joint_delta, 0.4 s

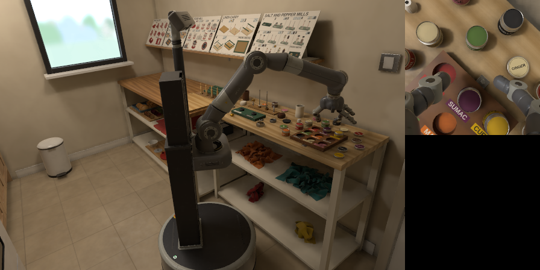R joints -6 33 -13 80 14 77 -23, 720 88 83, 15 42 -89, 95 -31 2, 61, tips 0 -43 176, 30 124 157, 0 41 178, -30 124 157. Torso joints 567. Base. Camera 2 -1243 675, 2 91 -42, 100 -5 -8

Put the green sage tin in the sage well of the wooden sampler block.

R368539427415388515752499t500500500i500500500m500500499r500500500 B500500500
